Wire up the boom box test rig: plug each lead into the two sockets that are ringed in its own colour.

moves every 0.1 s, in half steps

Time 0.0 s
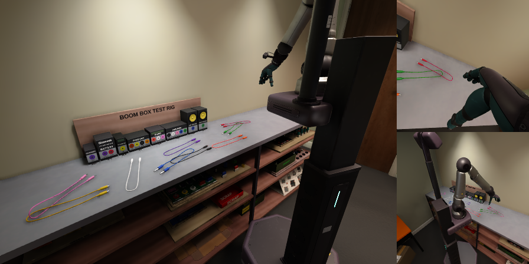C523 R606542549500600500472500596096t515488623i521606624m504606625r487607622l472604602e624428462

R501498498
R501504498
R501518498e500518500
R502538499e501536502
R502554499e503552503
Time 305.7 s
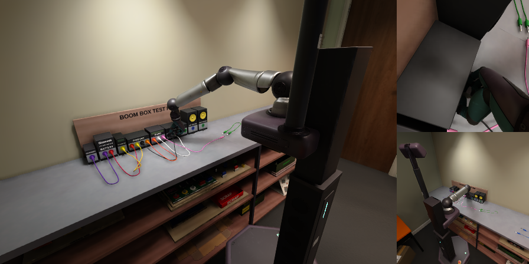C523 R452621528450586495576547545005t515532605i518558609m506546562r490543556l478541550e534523496

Rt502490501i499509498m500499506r500499504l501498505
Rt502497501i499505499m500498508r500498507l500499504
Rt502503500m500499507l500499506
Ri500499500r500500504
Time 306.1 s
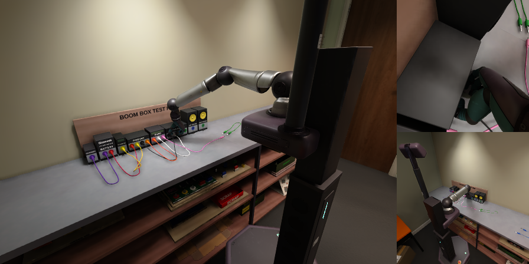C523 R452621528450586495576547545012t517528606i517566608m506543572r490540563l478539557e534523496

R504496499m500500503r500500502l501500504
R508488500t500501500m500500502r500500502
R516476500500502500500
R533454492503512497500r500500501
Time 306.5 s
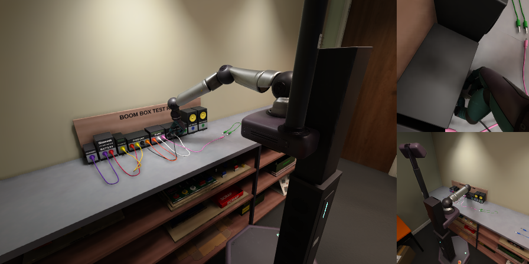C523 R453619528450586495576547545010t518529606i517565608m506543574r490541565l479539559e535522497

R553436481506526493500
R578428465509548488500
R598430458511566482500
R623446467513578476500
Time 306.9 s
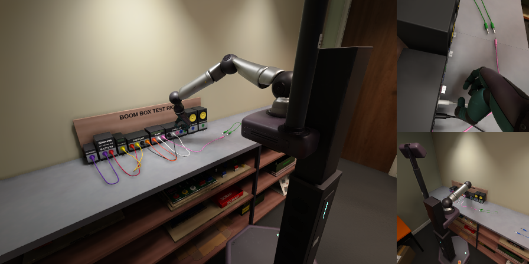C523 R466608523457589513589539524010t517529606i517565608m506543574r490541565l479539560e540509497

R637462483512584472500
R648478498508584471500
R650490505504584470500
R651504510500584471500
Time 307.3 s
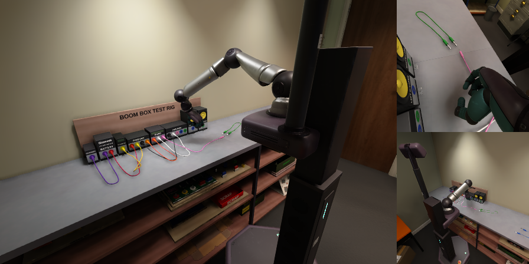C523 R491604523484593532595524480010t517529606i517565608m506543574r490541565l479539560e544502498

R651516510498584470500
R649530509494584469500
R644540510491580471500
R628554510490572477500
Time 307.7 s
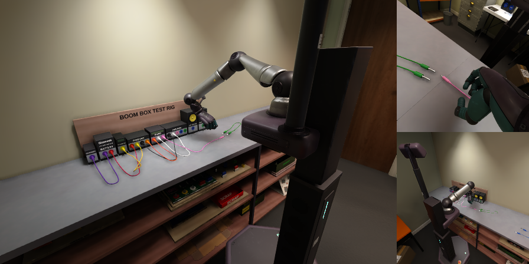C523 R517609525515594529578507437010t517529606i517565608m506543574r490541565l479539560e551506502

R606564508491558481500
R567566504493538488500
R533558501
R511536499
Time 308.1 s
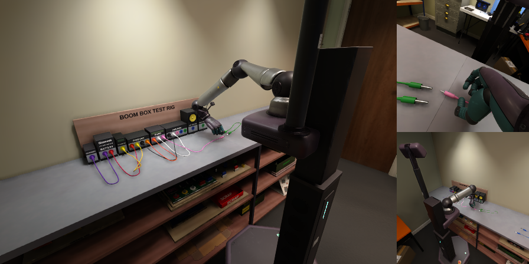C523 R528620526527594521563500422010t517529606i517565608m506543574r490541565l479539560e556516506

R502518499
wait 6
R501498498
hold
hold
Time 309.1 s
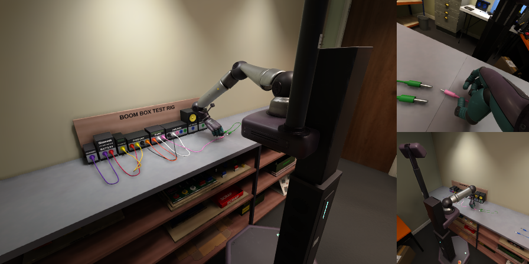C523 R528621526527594521563500422010t517529606i517565608m506543574r490541565l479539560e555518506

R516510510
R532520521
R539530525
R532534521
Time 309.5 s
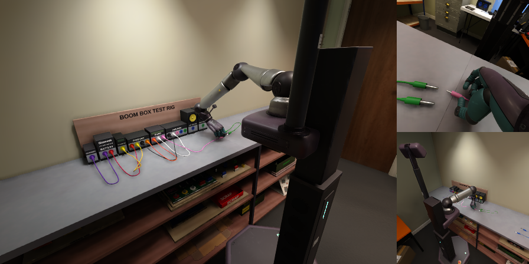C523 R532625529527594521563500422010t517529606i517565608m506543574r490541565l479539560e557520507

R518536511
R509532505
R504522499
R502510501
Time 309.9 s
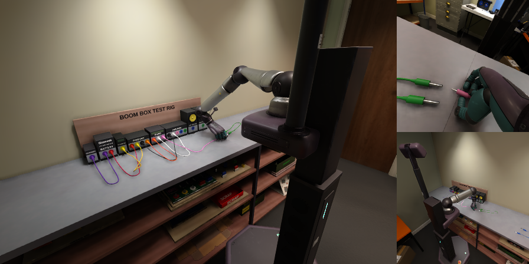C523 R534629530527594521563500422010t517530606i517565608m506543574r490541565l479539560e557524507

Ri500499500
hold
hold
Rt500504501i500495500
hold
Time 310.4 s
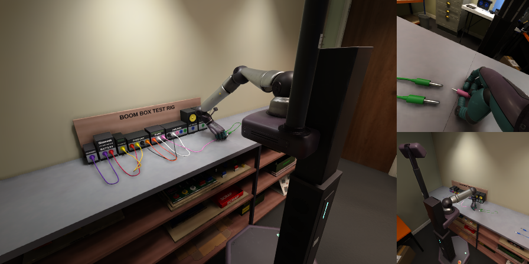C523 R534630530527594521563500422007t518531606i518563608m507543574r490541565l479539560e557524507

Ri501495500
Ri501495500
Rt500502500i501495500
Rt499498500i500495500
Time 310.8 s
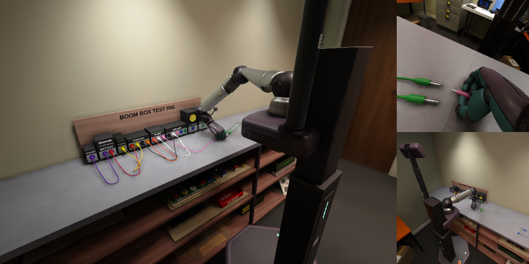C523 R534630530527594522563500422002t518533606i519557608m507543574r490541565l479539560e557524507

Ri499500500
Rt500501499i500499499
Rt500505499i500498499m500500497r500500498l500500498
Rt501506498i501496498r500500497
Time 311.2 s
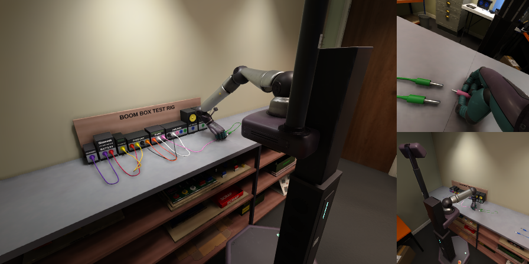C523 R534630530527594521563500422001t518534605i519556607m507543573r490541564l479539559e557524507

Rm500500497l501500497
Rt500505498i501495498m500500497r500500497
Rt500505499m500500497r500500497l501501498
Rm500500497l500500498
Ri501495498m500500497r500500497l500500498
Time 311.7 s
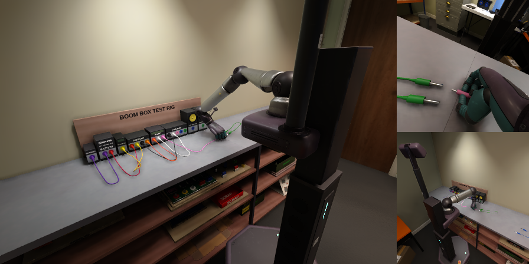C523 R534630530527594521563500422000t518535605i519556607m507543568r490541561l479540555e557524507

hold
R501500498t500507497i501492497m500500497r500501497l500501498
R501492498t502516491i503484490m500501498r500501499
R501480498500498500500t503525483i505477482r500501499
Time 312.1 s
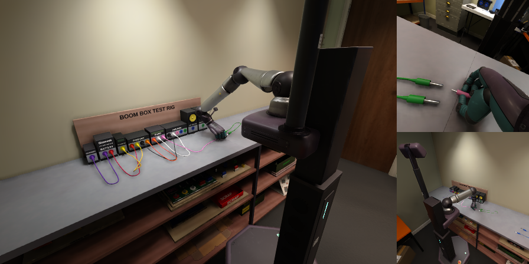C523 R534630530527594521563500422000t518535605i519555607m507544565r490541558l478541553e557524507

R495458497501494502500m500501499r500501499l500501499
R485438494503486503500t503522486i505480485m500501498r500501498l500501498
R458428487508466508500t502518490i504483489m500500497r500501497
R431426479513442514500t501513493i503486492m500501497l500501498
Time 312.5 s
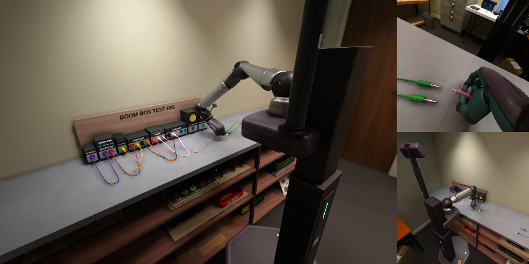C523 R531621530523594525568502427000t518536606i519555608m507545563r490542556l478542551e557516507

R407430475513426520500i503487492r499501499
R398436472515418523500m500501500
R395446474512416524500t501515492i503485491m500500501
R393456473510414525500t501514492i503486491
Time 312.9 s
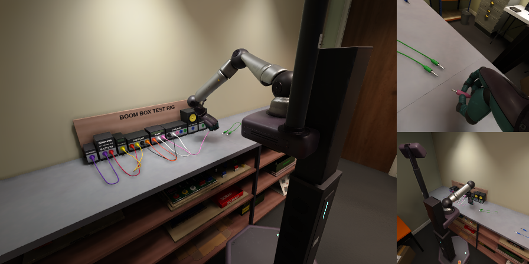C523 R514611526497593538592517465000t518536606i519555608m507546562r490543555l478542550e553501501

R393470473505416528500t502513493
R391484473501416527500i503487491
R391502475497416528500l501499501
R388514476495416528500t502516491i504484489r500500501
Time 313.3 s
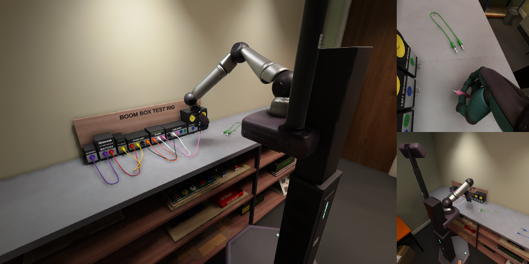C523 R494607522466589530594532512000t518536606i519555608m507546562r490543555l478542550e551496499

R387528480493420527500t502519488i504482486
R390540487492426523500t503522486i505480484
R404552503493446517500t503524484i505478482
R423558517495466511500t504526481i506476479
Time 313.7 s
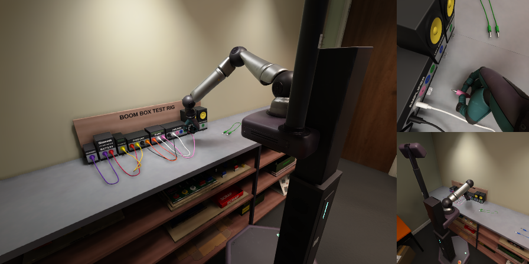C523 R474613518446584506576545548000t518536606i519555608m507546562r490543556l478541551e550502500

R448554523t504527480i507475478
R467542522
R484524514
Rt503523484i506477481r500501499l500501499
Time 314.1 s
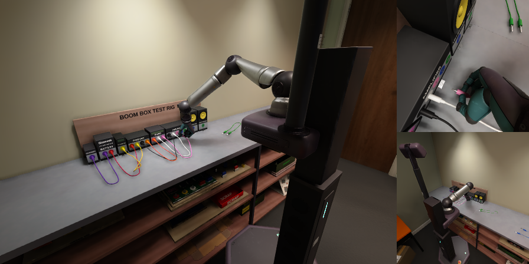C523 R466621522444583501571547552000t518537606i519555608m507546562r490543556l478541551e546511501

Rt502519488i505480485m500500499r500501498
Rt502515491i504483488m500500498l500501498
Rt501512493i503486490m500500499l500500499
hold
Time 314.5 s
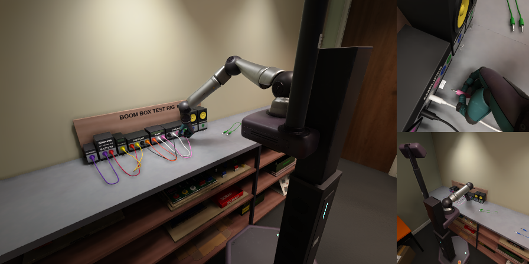C523 R466621522444583502571547552000t518536606i519555608m507546561r490543554l478543549e545511501

hold
Rm500500502r500500501l501500501
hold
hold
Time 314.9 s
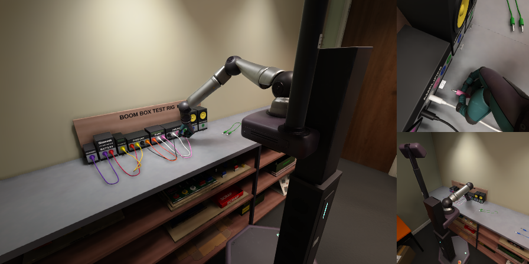C523 R466621522444583502571547552000t518536606i519555608m507546562r490543555l478542550e545511501

R495498511499500498500
R486498521497502497500
R480498530495502497500
R480496530495504497500
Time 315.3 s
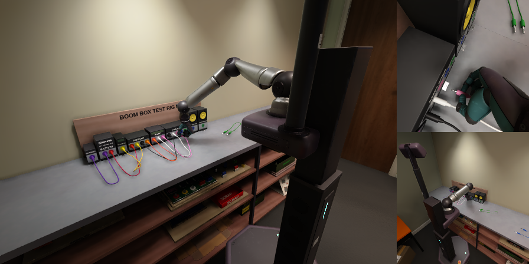C523 R464621525445584501572547551000t518536606i519555608m507546563r490543555l478542550e544513501

R488498522
hold
R499498502498500499500
hold
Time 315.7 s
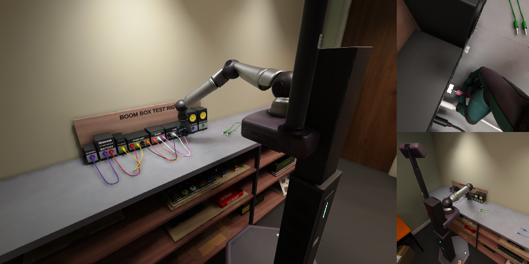C523 R462621527446584500574547549000t518536606i519555608m507546563r490543555l478542550e543516501

R502498501
hold
hold
hold
R502498499
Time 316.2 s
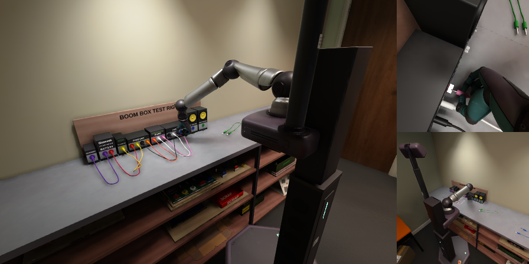C523 R462621528446584500574547549000t518536606i519555608m507546563r490543555l478542550e543516501

hold
hold
hold
R499496502498500499500
R497496503497500497500
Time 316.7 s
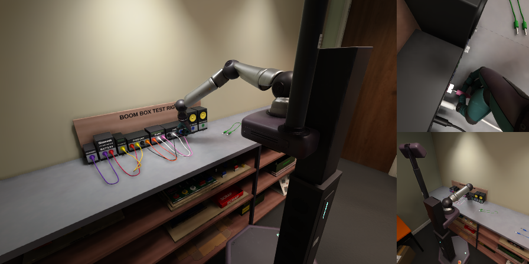C523 R462621528447585499574547549000t518536606i519555608m507546563r490543555l478542550e543516501

R497496505
R496496507
R498498508
R495498509t502512494
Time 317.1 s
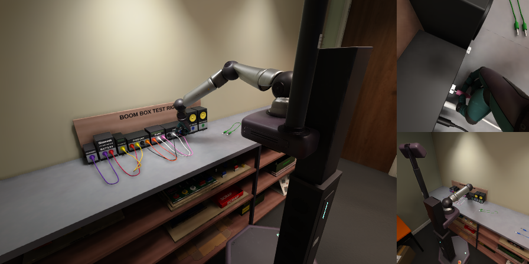C523 R461621529448585498574547548000t518536606i519555608m507546563r490543555l478542550e542517500

R495498509500502500500
R495496509498502499500
R495496509496506499500t501514493i503484488
R495496511496508499500
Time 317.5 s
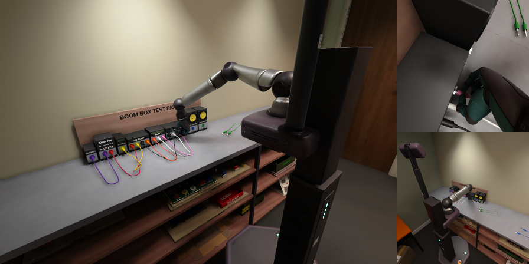C523 R460621530448586498575547546000t517536606i519555608m507546563r490543555l478542550e541518500

R493496511497510497500t503517491i504482486
R492496512497510497500t504519489i505480483
R492496512497510497500t504522487i505478481
R494496515496508499500t505524484i507476478
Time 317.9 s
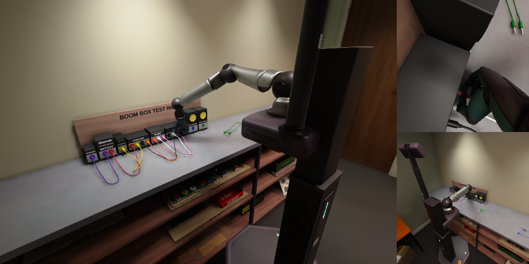C523 R459620531450586499579546541000t517536606i519555608m507546563r490543555l478542550e539520499

R493496517496508499500t505527482i507474475
R492496521
R492496523498504499500t506526483
R492496521500504500500
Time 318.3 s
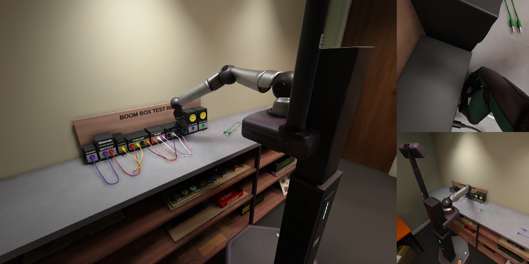C523 R458620532450587499580546538000t514538605i518557609m507546563r490543555l478542550e538522498

R493496519500504500500t508525482i507473477
R497498512500502500500
R502498507505492503500
R506500502509484506500
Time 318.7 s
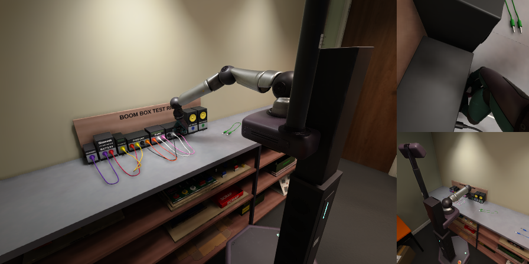C523 R458620533450587499579546539000t513538604i518557609m507546563r490543555l478542550e537523498

R509500498509482506500
R509500496505486503500
hold
R507500498502496501500
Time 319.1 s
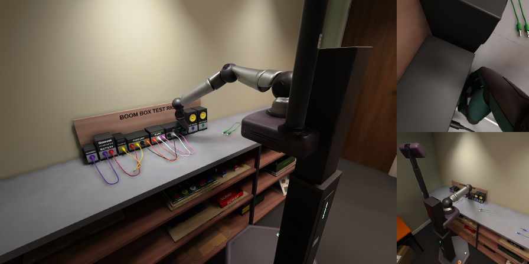C523 R458620532448585498575547546000t515538605i518557609m507546563r490543555l478542550e540520500

hold
hold
hold
Rt503514492i503484490
Rt499500500i500499500
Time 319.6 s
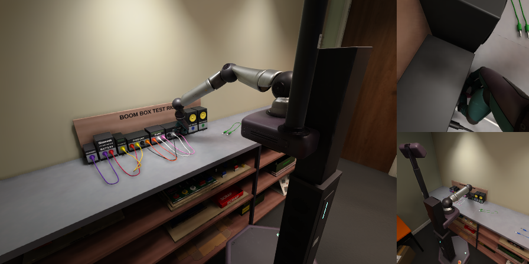C523 R458620532448585498575547547000t516537605i519556609m507546563r490543555l478542550e540520500

R504500499t500498500i500502500
Rt500496500i499505500
Rt500492501i499510499m500499503r500499502l500499502
Rt501491502i499508499m500498507r500498506
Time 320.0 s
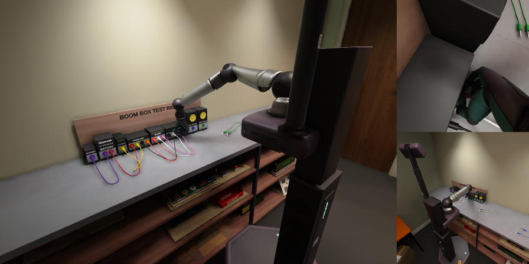C523 R459621532448585498575546547009t516531606i518564609m507545564r490543556l478542551e540520500

Rt501496501i499504499m500498507r500498504l501498505
Rt502500500i500500499m500499507r500498506l501498506
Rm500500505r500499505
Rt501501500i500499500l500500503
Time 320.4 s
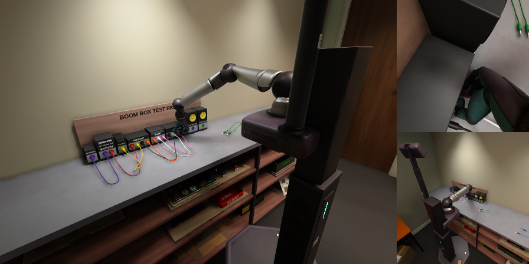C523 R459621532448585498575547547011t517529606i518565608m507543573r490540564l479540558e540520500

R508488500r500500502l500500502
R516474502r500500502
R530454498505500495500
R544440483512498485500
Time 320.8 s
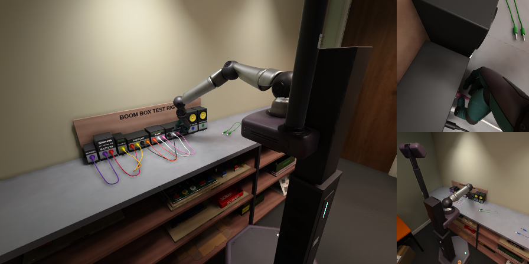C523 R461616532449586500576545548010t518529607i517565608m507543573r490540566l478540559e542517500

R558434462524496473500m499500501
R568436440533496463500
R573446420541494457500m500500501
R571458405544494454500
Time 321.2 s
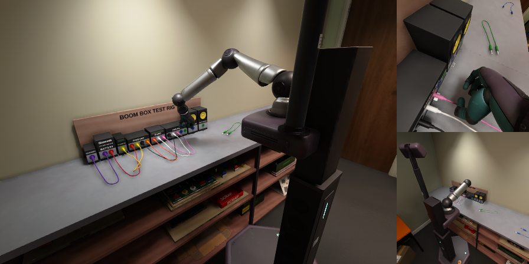C523 R473606523467593515581519556010t518529607i517565608m506543574r490540566l478540559e540502496

R560472417537494462500
R537486448525496476500
R518494478
R505500495503500497500
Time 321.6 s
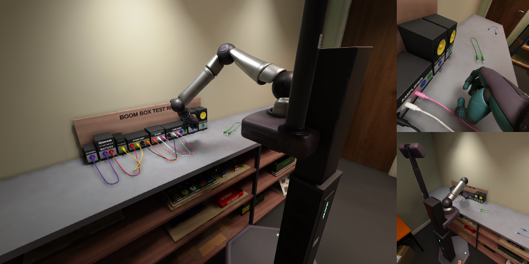C523 R479604515480594528581500559010t518529607i517565608m506543574r490540566l478540559e533497489

R502500499
hold
R502498499 B500499500
B500494500
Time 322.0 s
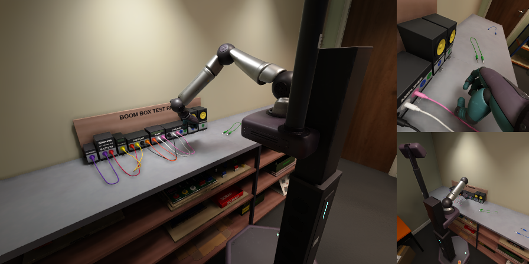C523 R479604515480594528581500559010t518529607i517565608m506543574r490540566l478540559e533497489

B500483500
B499470501
B499458501
B499449500
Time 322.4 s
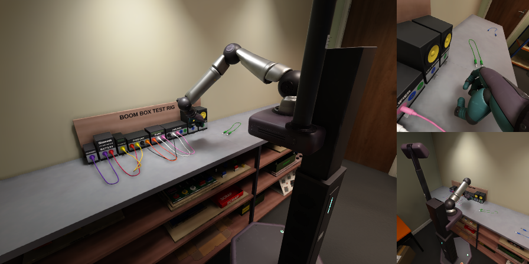C523 R490604522480594528581500559010t518529607i517565608m506543574r490540566l478540559e542497495

B499441500
B499436501
B498433501
B498433500
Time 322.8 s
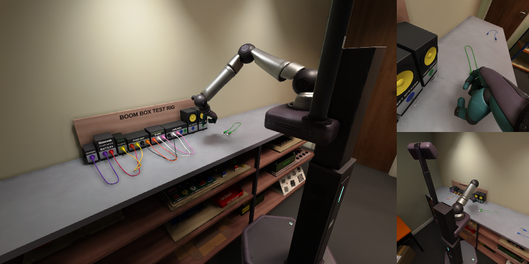C523 R512604538480594528581500559010t518529607i517565608m506543574r490540566l478540559e563497510

B498435500
B499439501
B499445501
B499453500
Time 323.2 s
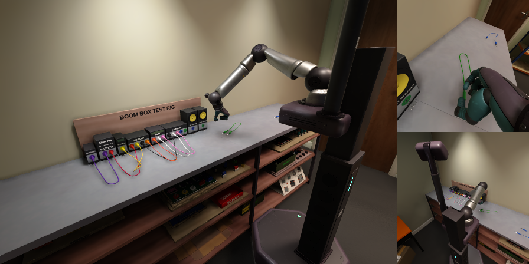C523 R533604552480594527580500559010t518529607i517565608m506543574r490540566l478540559e584497524

B499464500
B500476500
B500488500
hold
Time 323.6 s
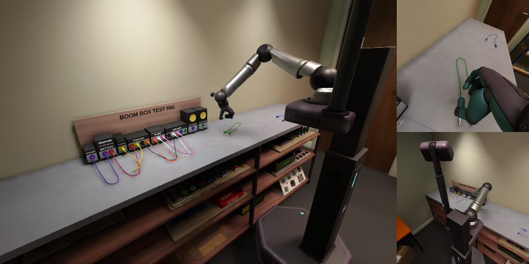C523 R540604557480594527580500559010t518529607i517565608m506543574r490540566l478540559e594497531

hold
hold
hold
hold
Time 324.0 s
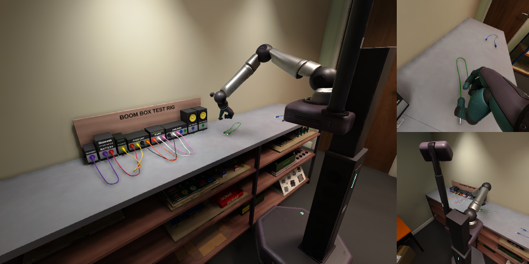C523 R539604557480594528581500559010t518529607i517565608m506543574r490540566l478540559e593497531

R525498509500492500500
R549496519500484500500
R588492536500472500500
R616490548500462500500
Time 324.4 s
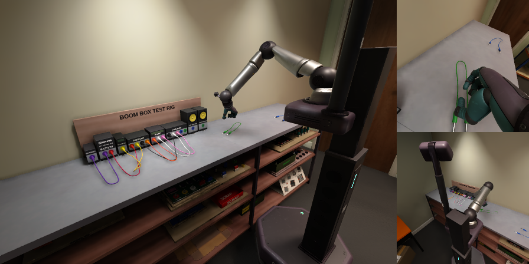C523 R548604560477594526574500567010t518529607i517565608m506543574r490540566l478540559e599493533

R634490555500456500500
R640492556500452500500
R642492557500452500500e625442513
R643492555500452500500e630450508
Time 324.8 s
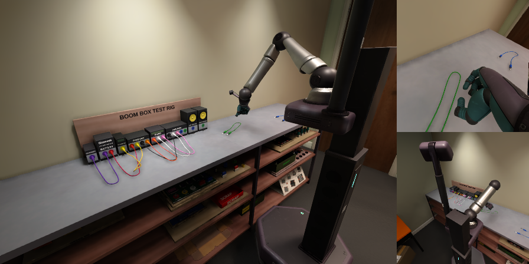C523 R571602570471594519553500585010t518529607i517565608m506543574r490540566l478540559e618482536

R643494555500452500500e633458505
R643496555500452500500e636470502
R641498555500452500500e646480498
R640500556500452500500e657494495
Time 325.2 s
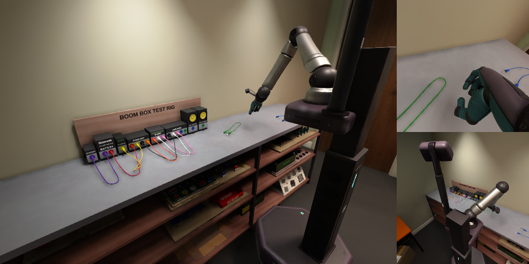C523 R594602579467594510527500596010t518529607i517565608m506543574r490540566l478540559e641476536

R640502556500452500500e667510489
R640506556500452500500
R640508556500452500500
R638510556500452500500
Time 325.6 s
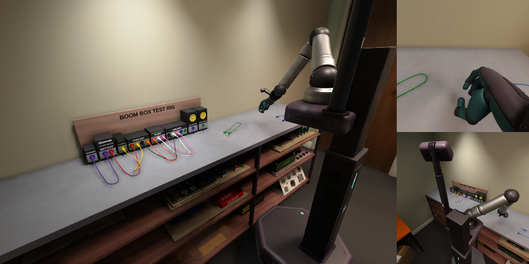C523 R617603589466594499500501600010t518529607i517565608m506543574r490540566l478540559e669479534

R640514556500452500500
R640516556502452501500
R640518556502452501500
R640520556502452501500
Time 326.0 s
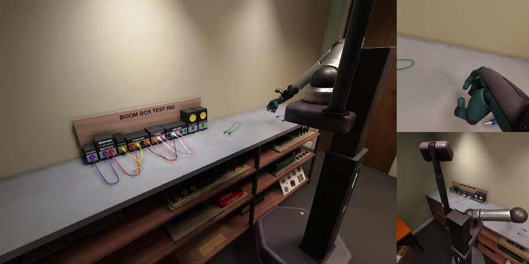C523 R640606598467594490471500596010t518529607i517565608m506543574r490540566l478540559e699495525

R640522556500452500500e597636456
R639522554499454502500e560630477
R635522553499454502500
R631526552499454502500
